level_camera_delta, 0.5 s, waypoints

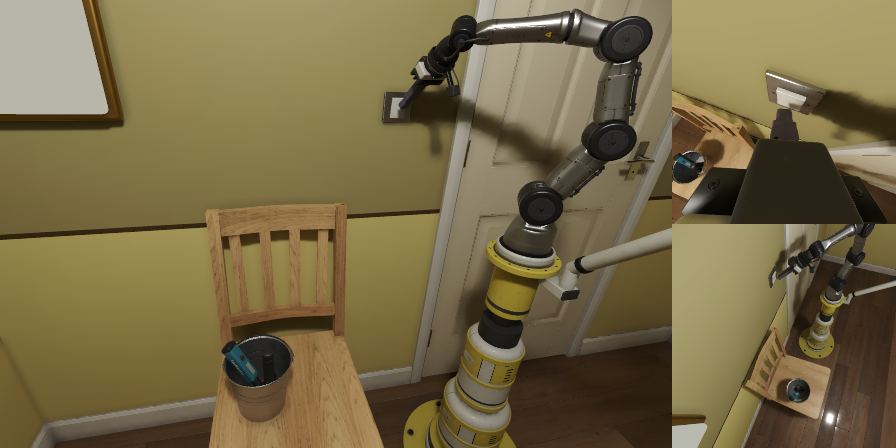R 194 111 1011, -35 69 63, 88 0 48, 0. Camera 1320, 1 44 90, 100 -3 0

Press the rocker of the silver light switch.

R493496509
